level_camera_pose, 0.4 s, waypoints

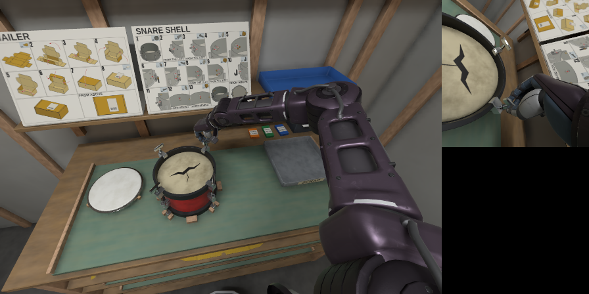R -59 478 499, 9 98 17, -88 0 47, 4, tips 13 31 105, 20 47 105, 5 47 106, -8 33 49, -18 33 45. Base. Head -22 46. Camera 704, 0 72 69, 100 0 0
R485619375509598517412500547004t500500500i500500500m500500500r500500500l500500500 B500500500 E500500

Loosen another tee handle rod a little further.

R485619375503598519402499518000t501510497i499495498m500495498r500501499l500502498 E501500
